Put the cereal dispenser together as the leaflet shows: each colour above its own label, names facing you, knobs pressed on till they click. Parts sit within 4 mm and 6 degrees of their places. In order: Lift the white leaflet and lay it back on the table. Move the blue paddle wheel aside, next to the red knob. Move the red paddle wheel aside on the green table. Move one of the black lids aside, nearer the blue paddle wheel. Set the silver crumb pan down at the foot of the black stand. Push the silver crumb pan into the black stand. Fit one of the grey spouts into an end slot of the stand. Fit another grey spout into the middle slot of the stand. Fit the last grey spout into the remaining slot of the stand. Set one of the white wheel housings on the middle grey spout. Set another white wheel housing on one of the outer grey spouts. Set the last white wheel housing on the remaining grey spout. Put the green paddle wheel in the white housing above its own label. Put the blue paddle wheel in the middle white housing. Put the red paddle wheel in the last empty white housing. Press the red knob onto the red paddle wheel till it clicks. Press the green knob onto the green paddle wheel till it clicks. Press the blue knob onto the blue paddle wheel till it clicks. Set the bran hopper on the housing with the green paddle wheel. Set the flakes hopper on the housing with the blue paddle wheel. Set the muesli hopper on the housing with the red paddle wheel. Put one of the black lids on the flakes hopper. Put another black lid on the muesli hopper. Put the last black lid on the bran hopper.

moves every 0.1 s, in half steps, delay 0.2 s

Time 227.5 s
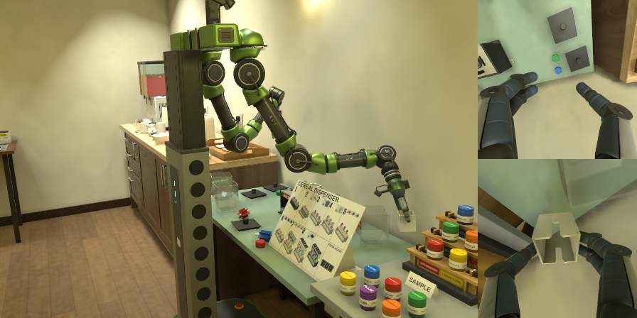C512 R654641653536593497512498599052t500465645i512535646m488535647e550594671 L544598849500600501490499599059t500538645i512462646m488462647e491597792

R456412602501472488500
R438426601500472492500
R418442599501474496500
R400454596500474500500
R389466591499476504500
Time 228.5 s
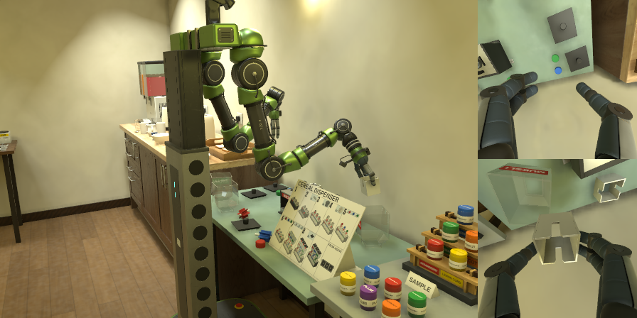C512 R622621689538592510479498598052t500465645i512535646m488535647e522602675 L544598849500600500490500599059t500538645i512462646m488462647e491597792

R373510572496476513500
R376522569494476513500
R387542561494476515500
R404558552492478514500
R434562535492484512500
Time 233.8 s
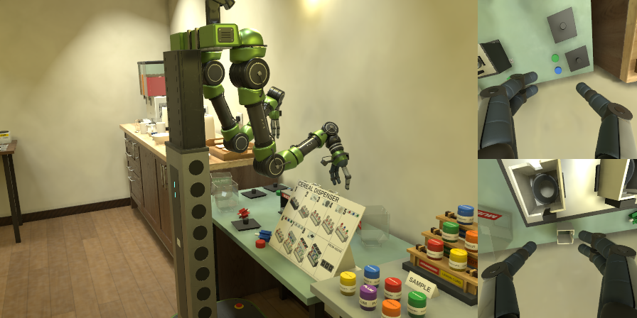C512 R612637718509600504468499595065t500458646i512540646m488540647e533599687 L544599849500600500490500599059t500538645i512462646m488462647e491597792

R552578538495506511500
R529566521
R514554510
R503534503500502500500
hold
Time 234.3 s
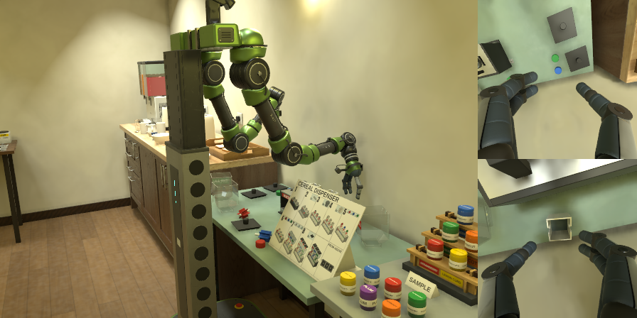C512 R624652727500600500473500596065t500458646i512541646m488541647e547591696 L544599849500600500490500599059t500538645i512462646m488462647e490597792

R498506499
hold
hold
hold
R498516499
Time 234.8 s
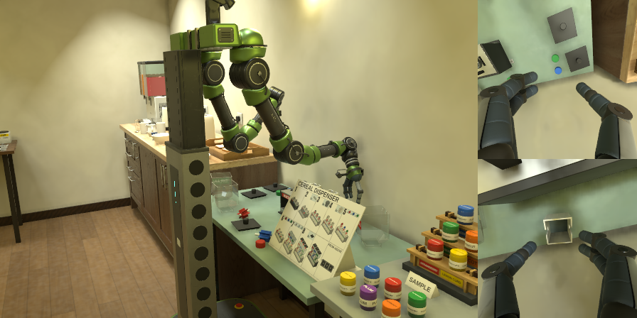C512 R624655727500600500473500596065t500458646i512541646m488541647e547591697 L543599849500600500490500599059t500538645i512462646m488462647e490597792

R498534501
R495554503
R497562503
R498562501
R498554499t500504500i500496500m500496500
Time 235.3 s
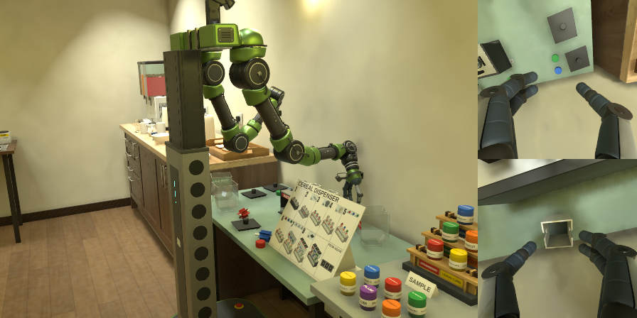C512 R624662728500600500473500596065t500458646i512541646m488541647e548590697 L543598849500600500490500599059t500538645i512462646m488462647e490597792

R498540499t500505500i500495500m500495500
R498524499i500495500m500495500
R498512499t500505500i500495500m500495500
Rt500505500i500495500m500495500
Rt500505500i500495500m500495500
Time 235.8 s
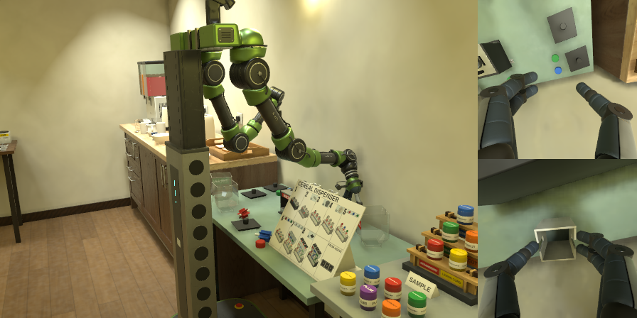C512 R624669728500600500473500596055t500463646i512536647m488536647e550589699 L544598849500600500490500599059t500538645i512462646m488462647e490597792

Rt500504499i500497500m500497500
Rt500513497i500491498m500491498
Rt500521494i500485497m500485497
R499494498t500522493i500483496m500483496
R498472499502498501500t500521494
R496448501502494499500
R492428506507482498500
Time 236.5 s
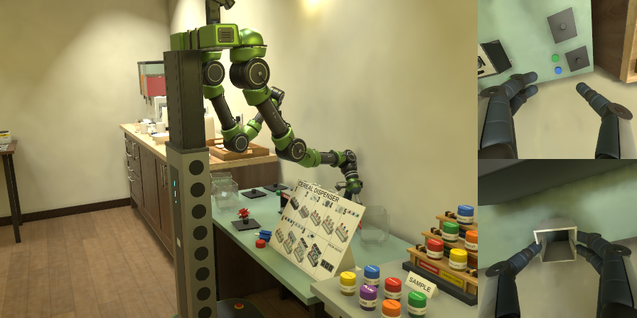C512 R623669728500600500473500596049t500468644i512534646m488534646e549589699 L544599849500600500490500599059t500538645i512462646m488462647e490597792

R485422510512470495500
R479424517515460492500
R475430522517456490500
R472436525517454490500
R470440527517454490500
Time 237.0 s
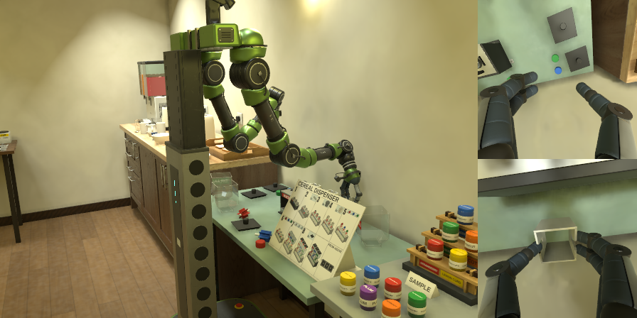C512 R621656731503600508456494590049t500468644i512534646m488534646e540595693 L543598849500600500490500599059t500538645i512462646m488462647e490597792

R465442528517454490500
R462442531518454488500
R460444532516454488500
R457444534516454488500
R455446533514454487500
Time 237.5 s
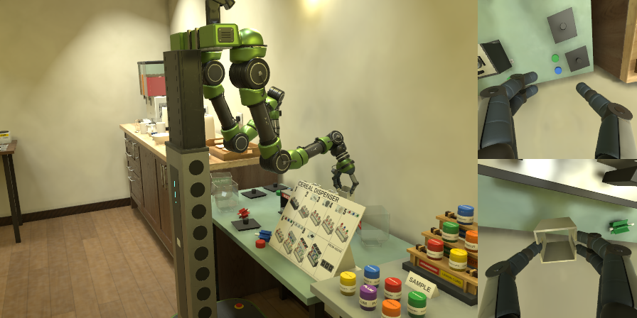C512 R615644737505598520430489571049t500468644i512534646m488534646e531599687 L544599849500600500490500599059t500538645i512462646m488462647e491597792

R453446534514454487500
R448448535513452485500
R443448538513452485500
R439450539509452484500
R433452539507452483500
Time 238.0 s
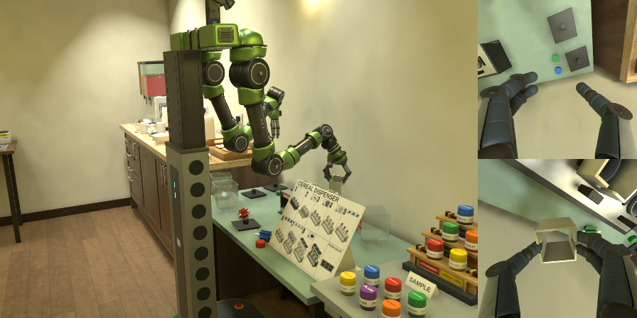C512 R606634744506595531411491545049t500468644i512534646m488534646e522602682 L544599849500600500490500599059t500538645i512462646m488462647e491597792

R428456540504454485500
R421460538502454486500
R417466537498452487500
R411472535493452488500
R410478537487452488500
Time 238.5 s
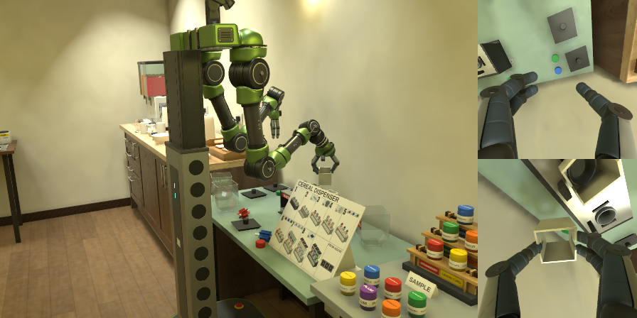C512 R592626752505594535401500515049t500468644i512534646m488534646e515603678 L543599849500600500490500599059t500538645i512462646m488462647e491597792

R410484537484454491500
R414492538479454494500
R419500537474456495500
R428508536470458496500
R436516534468462497500
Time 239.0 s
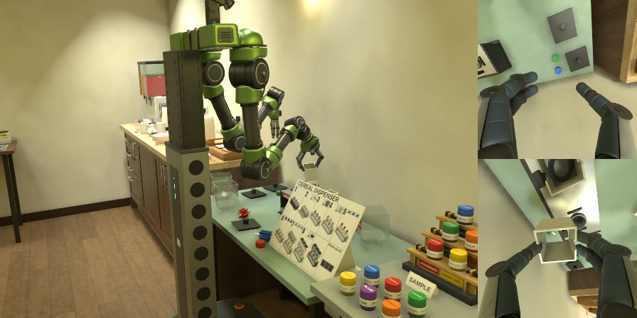C512 R574624760502597523402506481049t500468644i512534646m488534646e512603677 L543599849500600500490500599059t500538645i512462646m488462647e491597792

R448524531467466499500
R457528525466470501500
R472534517475478501500
R483536510484486499500
R491530504
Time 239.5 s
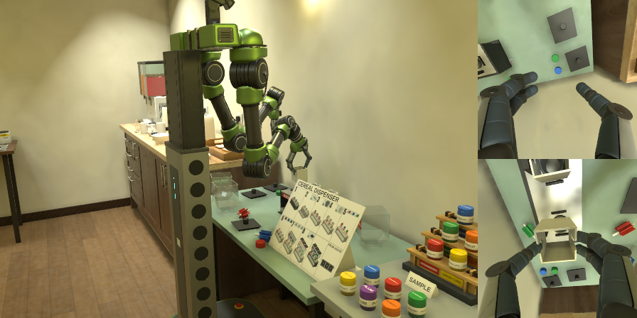C512 R566628765500600503408501461049t500468644i512534646m488534646e514602683 L543599849500600500490500599059t500538645i512462646m488462647e491597792

R496522499
R499514498
R499510498
hold
hold
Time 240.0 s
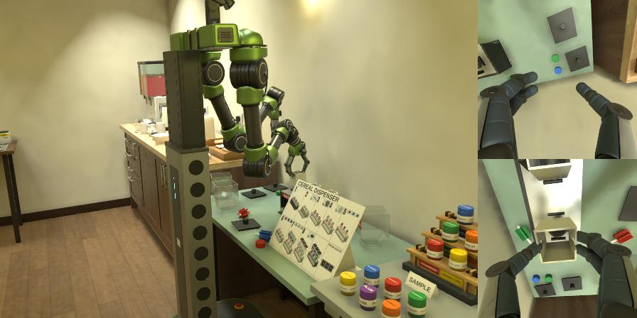C512 R565633765500600500409500458049t500468644i512534646m488534646e514603683 L543598849500600500490500599059t500538645i512462646m488462647e491597792

hold
R499500498
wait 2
R499512498499500502500
R499524498499500504500
R499532498
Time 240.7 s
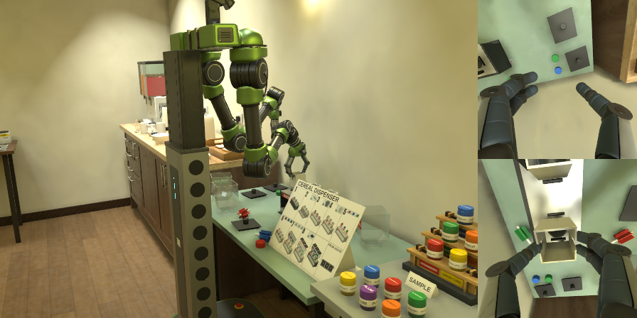C512 R565634765500600500409500458049t500468644i512534646m488534646e514603683 L543599849500600500490500599059t500538645i512462646m488462647e491597792

R499530498
R499528498
R499524498
R499518498
hold
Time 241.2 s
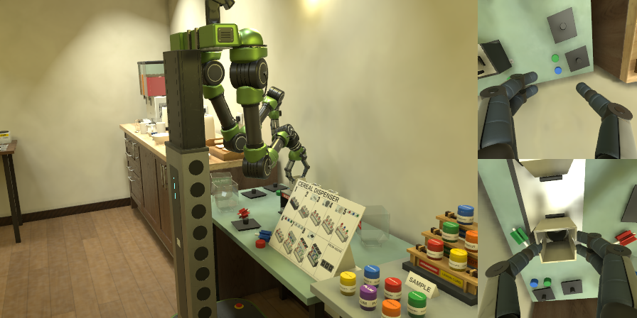C512 R565640765498600500409498458049t500468644i512534646m488534646e513603682 L543599849500600500490500599059t500538645i512462646m488462647e491597792

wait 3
Rt500517496i500486497m500485497
Rt500507499i500494499m500494499
Rt500496501i500503500m500503500
Rt500492501i500506500m500506500
Rt500491500i500506500m500506500
Rt500493500
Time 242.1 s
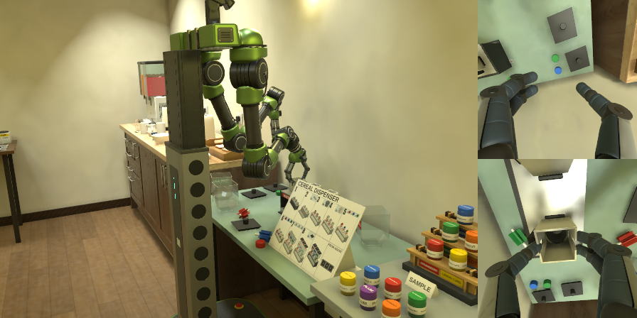C512 R565641765498600500409498458053t500465645i512536646m488536646e513603682 L543599849500600500490500599059t500538645i512462646m488462647e491597792

Rt500498500i500502500m500502500
hold
R499484498 L505506489500504500500t500492501i500508500m500508500
R499460498 L520520474498510501500t500488501i500512500m500512500
R505436483507504498500 L536540452496518501500t500488500i500512500m500512500
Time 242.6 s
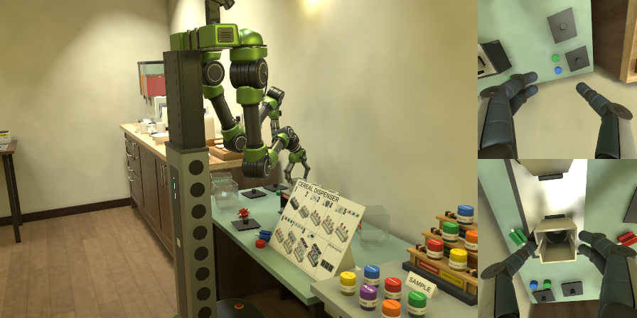C512 R565640765498600500409498458064t500459645i512540646m488540646e513603682 L544599848500600500491500600053t500535645i512465647m488465647e491597792

R516420457516510494500 L554556436494526500500t500488500i500512500m500512500
R529418427524516490500 L564568422491530502500t500487500i500512500m500512500
R544424402526522489500 L570574416491534502500t500488500i500512500m500512500
R555434389522528490500 L573576411491534502500t500497499i500502499m500503499
R566442384516530494500 L573578411492536500500t500491497i500507498m500508498
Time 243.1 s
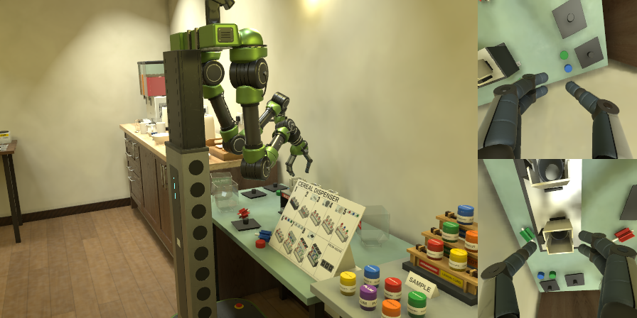C512 R570626755503599511406507467064t500459645i512540646m488540646e511603675 L555611836498600496508504600016t500516646i512483647m488483647e489598786

R572446385511532497500 L573580411490536499500t500499500i500502500m500502500
R578448387506532500500 L573580413490536499500t500492498i500506499m500507499
R582448388502532501500 L573580413490534499500t500487494i500510496m500510496
R583450391499534502500 L573578413492534500500t500501500i500499500m500500501
R585450393497534503500 L571578412492534500500t500497499i500503499m500503499
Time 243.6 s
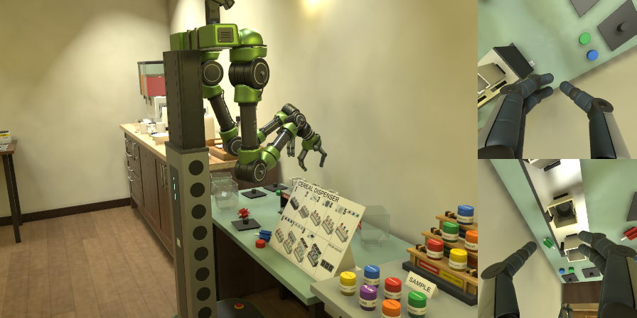C512 R583617736507598517402510485064t500459645i512540646m488540646e507603670 L568625821496599491529510595002t500508643i512489645m488490645e489599781

R584450395496534505500 L570578414492534500500t500509504i500497503m500496502
R586450396496534507500 L570580414492536500500t500500501i500500501m500501500
R588448396494534507500 L572584414492536500500t500505503i500498502m500497502
R590448395494534507500 L571586418494536500500
R588446396492534506500 L569590424496536501500m500498501
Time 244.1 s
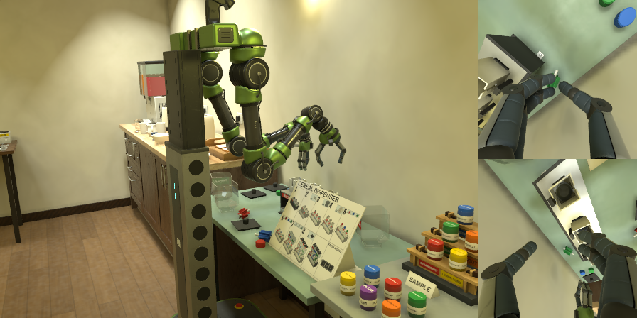C512 R601606714507599513401506510064t500459645i512540646m488540646e516603675 L583642803492599487552516584005t500511645i512488646m488489646e494598778

R588446396492534506500 L560588436498534501500t500502500
R588446396492536506500 L547580453498528499500
R588446396492536506500 L531568471500520500500
R587444398494536507500 L516556486
R585444399494534507500 L506540493
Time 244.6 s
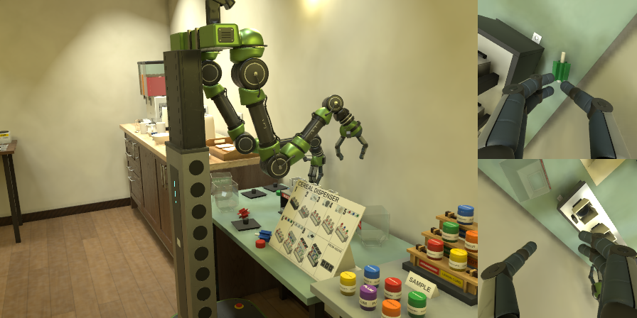C512 R619597694505600508405502532064t500459645i512540646m488540646e535599679 L594658792488598487567518572009t500514645i512487647m488488647e502594776

R585444399494534507500 L499524498
R585446397492534506500
R585444397492534506500
R579448404494532507500
R567454417495526505500
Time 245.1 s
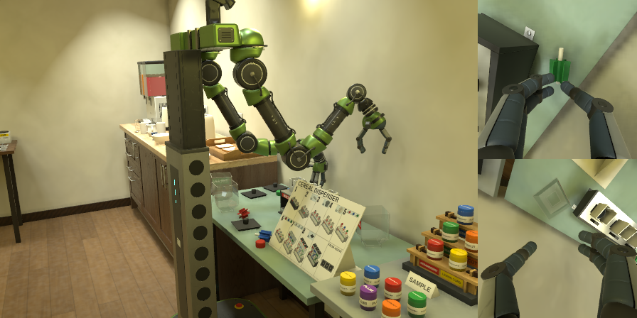C512 R636586674501600503415499553064t500459645i512540646m488540646e556590676 L594662792488598488568517571009t500514645i512487647m488488647e503594776

R549466439497520503500
R527478464
R511488484498506499500
hold
hold
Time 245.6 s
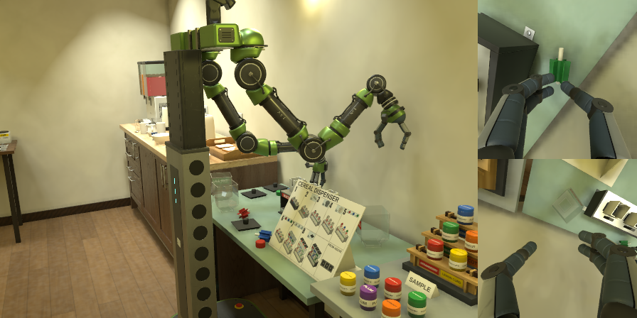C512 R644581664499600502421498562064t500459645i512540646m488540646e567583672 L594662792488598488568517571009t500514645i512487647m488488647e503594776

hold
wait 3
R495498503 L498498501
L497498503
hold
hold
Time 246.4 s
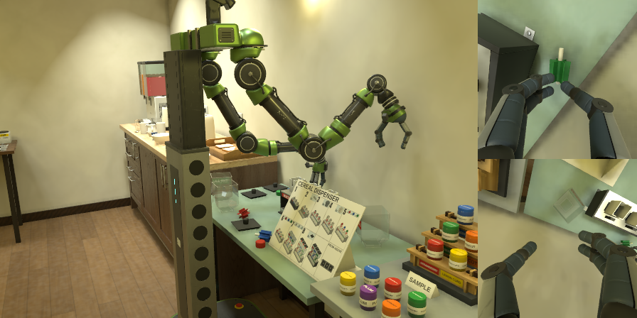C512 R644581664499600501421499562064t500459645i512540646m488540646e567583673 L594662792488598488568517571009t500514645i512487647m488488647e503594776

hold
hold
L499516502
L501532504
L501548504
L501554504
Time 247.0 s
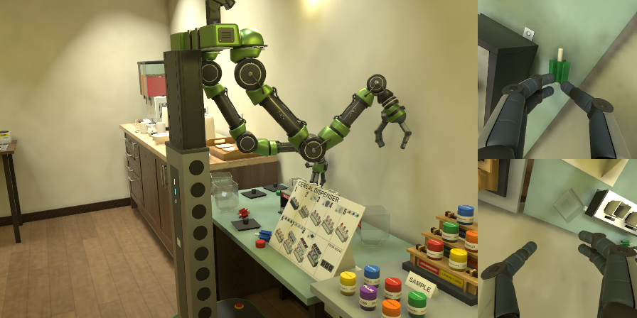C512 R644581664499600501421499562064t500459645i512540646m488540646e567583673 L594664792488598488568517571009t500514645i512487647m488488647e504594776

L501554504
L499548502t500496500i500504500m500505500
L494532498t500495500i500505500
L491516493i500505500m500506500
L491504493t500495500i500505500m500505500
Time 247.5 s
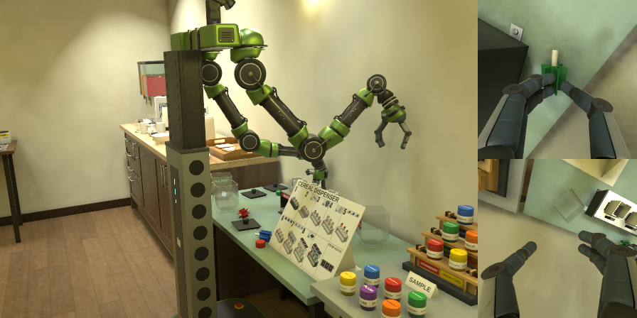C512 R644581665499600501421499562064t500459645i512540646m488540646e567583673 L595674793488598488568518571004t500511645i512490647m488491647e506592777

Lt500497499i500503499m500503499
Lt500489494i500508496m500509495
Lt500481489i500514492m500514492
Lt500480488i500515492m500516492
Lt500481490
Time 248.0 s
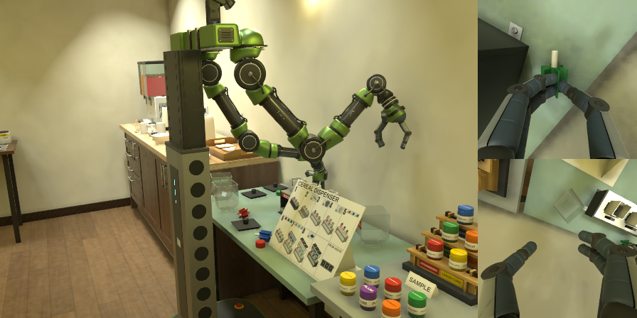C512 R644581664499600501421499562064t500459645i512540646m488540646e567583673 L594674792488599488568517571000t500509645i512493646m488493646e506593776

L496496501
L495474503500498500500
L492450506501496498500
L479422521501486496500
L462406539502476494500
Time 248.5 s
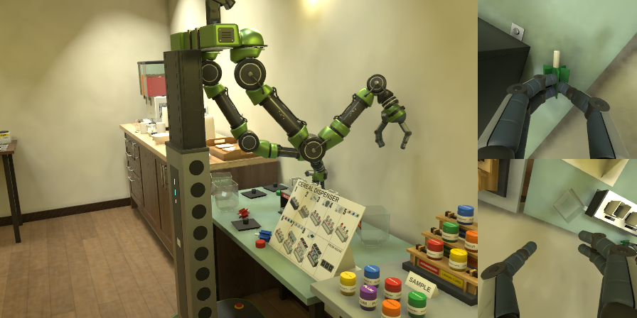C512 R644581664499600501421499562064t500459645i512540646m488540646e567583673 L594672792488598488568517572000t500507644i512493646m488493646e504593776

R495496503 L449402562502468492500
L442406581504462493500
L441412598505462495500
R498498501 L443416606507460498500
L446420609506462500500
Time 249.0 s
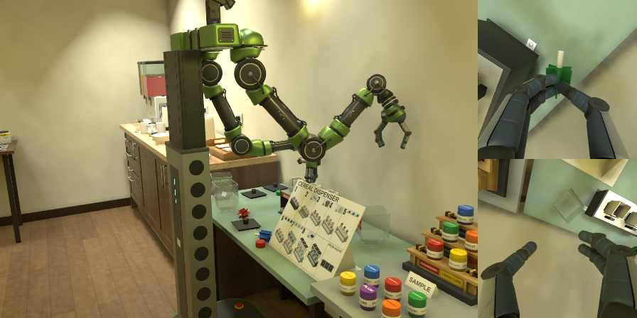C512 R644581665499600501421499562064t500459645i512540646m488540646e567583673 L585654803495599488553513584000t500507644i512493646m488493646e494598778

L448424610506462500500
L447426612508462500500
L447426612508464500500
L447426612508464502500
L447426612508464502500t500484492i500515493m500517492
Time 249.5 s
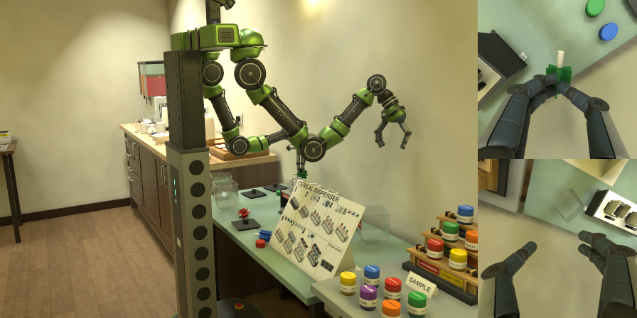C512 R644581665499600501421499562064t500459645i512540646m488540646e567583673 L576640825498600491530509595000t500507644i512493646m488493646e492598782

L447426612508464500500
L447426614508462500500
L449424612508464500500
L448428608508464500500
L454436595508468500500
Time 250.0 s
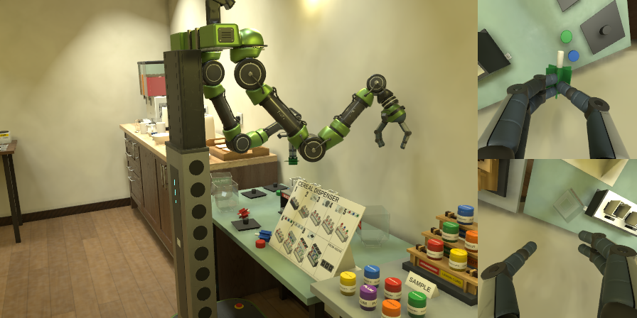C512 R644581665499600501421499562064t500459645i512540646m488540646e567583673 L566626846500600496506504600000t500507644i512493646m488493647e494596790

L461448578506474500500
L475464551
hold
L493492510502496501500
hold
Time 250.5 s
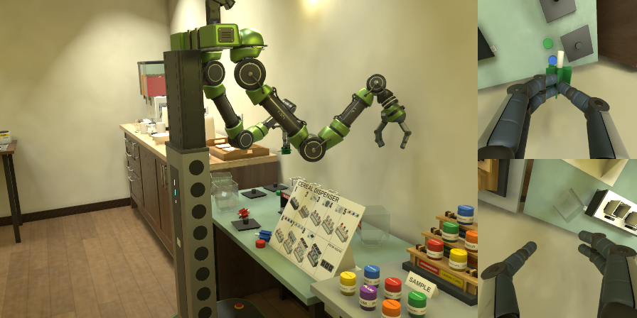C512 R644581665499600501421499562064t500459645i512540646m488540646e567583673 L560616861500600499490501600000t500507644i512493646m488493647e497593796

hold
L498498499
hold
B498496498
B495489495
B491480491
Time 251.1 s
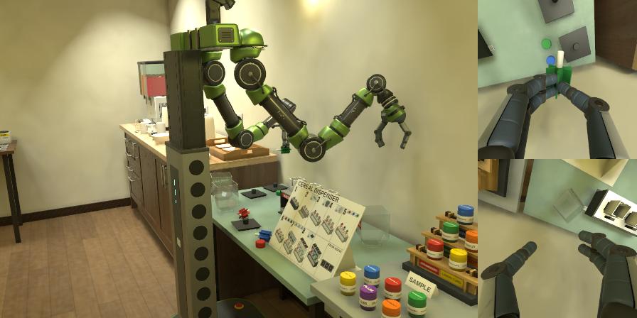C512 R644581664499600501422499562064t500459645i512540646m488540646e567583672 L560616861500600500490500599000t500507644i512493646m488493647e497593796

B487472487
B483464483
Li500516492m500517491 B480457480
B477451477
B474446475
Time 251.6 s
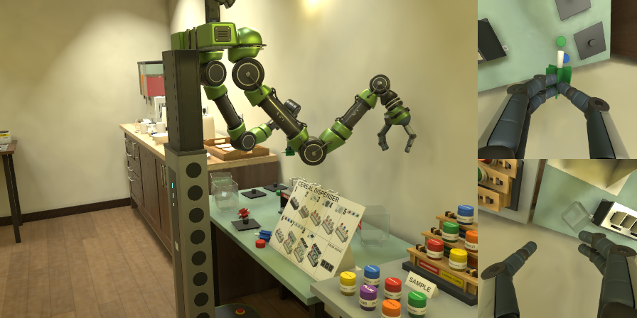C512 R641581639499600501425499566064t500459645i512540646m488540646e564583650 L567616839500600500495500600000t500507644i512493646m488493647e501593778

B472442472
B470438471
B469435469
B468434469
B468433468
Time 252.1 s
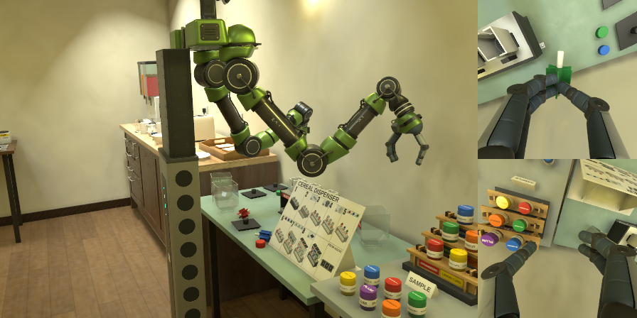C512 R632581589499600501432499573064t500459645i512540646m488540646e556583608 L578616795500600500505500600000t500507644i512493646m488493646e505593740

B468434468
B469435469
B470438471
B472441472
B474446474
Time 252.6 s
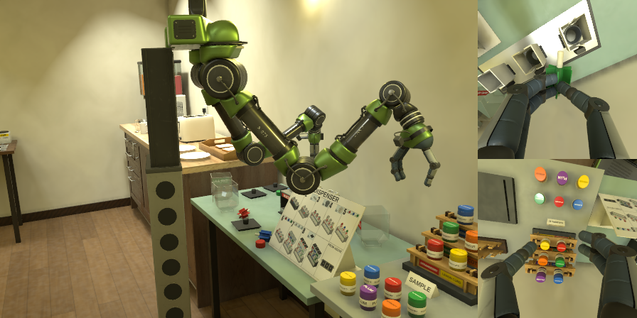C512 R615581533499600502440498580064t500459645i512540646m488540646e542583561 L584616744500600500516500599000t500507644i512493646m488493646e507593699

B477452477
B480458480
B483465483
B487472487
Lt500485493m500518490 B491480491
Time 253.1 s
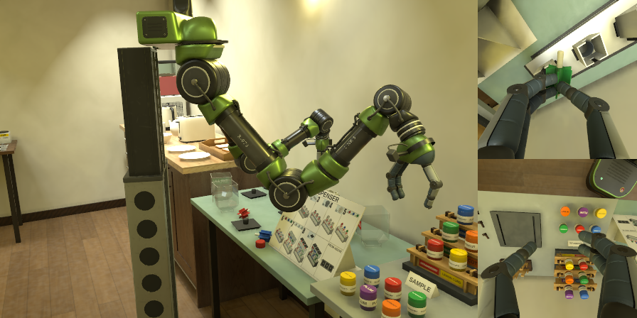C512 R599581495500600502447498585064t500459645i512540646m488540646e529583529 L586616708500600500524500597000t500507644i512493646m488493646e505593669

B495488495
hold
hold
hold
hold
